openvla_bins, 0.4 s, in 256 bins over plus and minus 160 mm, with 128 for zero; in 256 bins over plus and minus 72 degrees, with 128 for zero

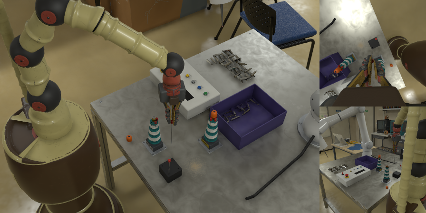R 46 47 1544, 2 67 74, -99 13 -10, 6. Base. Camera 1498, -1 -67 -74

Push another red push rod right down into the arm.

100 65 121 128 110 108 0 128 128 128
